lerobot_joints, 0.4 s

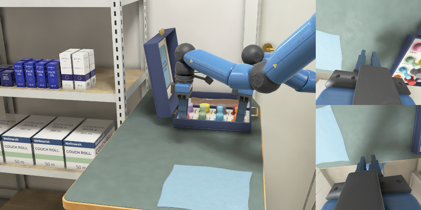R joints -24 -9 128 3 -109 25, 362 -82 137, 14 11 -98, 0 -99 -11, 20. L joints -32 37 64 -1 -100 32, 568 -85 138, 4 0 -100, 0 -100 0, 20. Torso joints 779. Base. Camera 332 1281 661, 22 -92 -33, -97 -23 -2
{"right_j1.pos": -23.6, "right_j2.pos": -9.5, "right_j3.pos": 127.8, "right_j4.pos": 2.7, "right_j5.pos": -108.5, "right_j6.pos": 25.1, "right_grip.pos": 21, "left_j1.pos": -32.2, "left_j2.pos": 36.9, "left_j3.pos": 64.4, "left_j4.pos": -1.4, "left_j5.pos": -99.6, "left_j6.pos": 32.0, "left_grip.pos": 21, "t1.pos": 779.0, "forward.pos": 0.0, "left.pos": 0.0, "turn_left.pos": 0.0}

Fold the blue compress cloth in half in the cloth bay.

{"right_j1.pos": -23.5, "right_j2.pos": -9.6, "right_j3.pos": 127.9, "right_j4.pos": 2.8, "right_j5.pos": -108.5, "right_j6.pos": 25.0, "right_grip.pos": 21, "left_j1.pos": -32.2, "left_j2.pos": 36.9, "left_j3.pos": 64.5, "left_j4.pos": -1.4, "left_j5.pos": -99.6, "left_j6.pos": 32.0, "left_grip.pos": 21, "t1.pos": 779.0, "forward.pos": -6.3, "left.pos": 104.5, "turn_left.pos": 0.0}
